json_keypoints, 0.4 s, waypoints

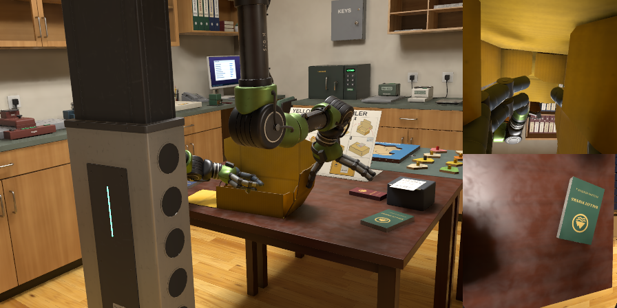R 473 -276 112, 25 -28 -93, -3 -96 28, 126, tips 0 -102 127, 12 102 129, -12 100 130. L 486 28 67, 4 -97 -25, 100 4 -1, 25, tips 0 22 146, 12 -20 147, -12 -20 147. Base. Camera -773 -715 501, 81 54 -21, 55 -84 -4
{"right": {"points": [443.4, -242.2, 223.1, 474.9, -205.4, 91.2, 471.0, -345.6, 132.1], "thumb": [0.0, -102.3, 127.2], "index": [11.5, 102.2, 128.6], "middle": [-11.5, 100.5, 129.8]}, "left": {"points": [481.5, 143.9, 96.7, 508.2, 28.5, 67.1, 463.2, 26.8, 67.4], "thumb": [0.0, 21.8, 145.9], "index": [11.5, -20.2, 146.8], "middle": [-11.5, -20.5, 146.7]}, "base": [0.0, 0.0, 0.000]}

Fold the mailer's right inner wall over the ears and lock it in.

{"right": {"points": [445.1, -237.5, 229.8, 476.2, -194.6, 99.7, 473.2, -336.5, 134.2], "thumb": [0.0, -91.4, 134.7], "index": [11.5, 90.7, 135.7], "middle": [-11.5, 89.0, 136.8]}, "left": {"points": [475.5, 143.7, 87.9, 502.3, 27.2, 62.7, 457.2, 25.6, 62.7], "thumb": [0.0, 20.9, 145.4], "index": [11.5, -21.2, 145.8], "middle": [-11.5, -20.8, 146.8]}}
